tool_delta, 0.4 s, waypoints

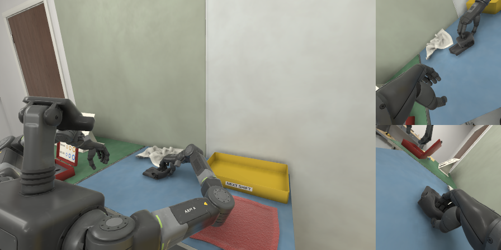R -136 500 842, -32 93 19, -80 -37 48, 30, tips 15 25 124, 21 71 126, 4 69 126, -13 68 122, -28 70 109. L -435 392 748, 0 100 0, -46 0 -89, 44, tips 15 -17 124, 21 -76 125, 4 -77 125, -13 -77 122, -27 -79 110. Base. Camera 523, -1 27 96, 100 3 0

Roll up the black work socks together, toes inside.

R500500506500500500477t500506500i500492500m500491499r500490500l500492500 L500500500500500500499t500500499m500500500r500500500l500500500 B500500500
